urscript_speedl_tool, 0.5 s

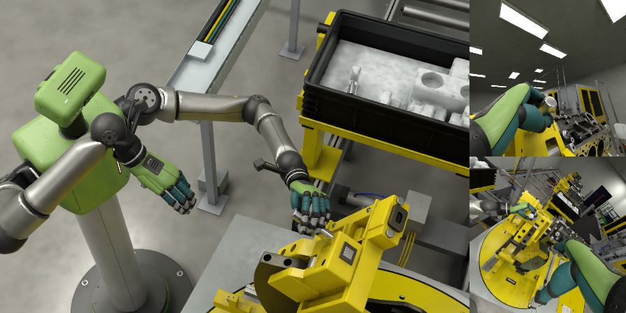R -173 1213 777, 0 100 0, 92 0 -39, 96, tips 15 -12 123, 21 106 124, 4 106 125, -13 107 122, -28 104 102. L 141 1354 761, -7 29 -96, -44 85 29, 0, tips 16 -40 123, 21 -52 125, 4 -51 124, -14 -59 125, -28 -65 109. Camera 2678, -2 81 58, 100 2 0

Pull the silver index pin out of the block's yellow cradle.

speedl(in_tool([-0.001, 0.000, 0.000, 0.00, 0.00, 0.00]), a=5) # right
rq_move(0) # right
set_thumb([0.000, 0.000, 0.000]) # right
set_index([0.000, 0.000, 0.000]) # right
set_middle([0.000, 0.000, 0.000]) # right
set_ring([0.000, 0.000, 0.000]) # right
set_little([0.000, 0.000, 0.000]) # right
speedl(in_tool([0.016, -0.004, -0.016, 0.00, 0.00, -0.01]), a=5) # left
rq_move(255) # left
set_thumb([0.000, 0.000, 0.000]) # left
set_index([0.000, 0.000, 0.000]) # left
set_middle([0.000, 0.000, 0.000]) # left
set_ring([0.000, 0.000, 0.000]) # left
set_little([0.000, 0.000, 0.000]) # left
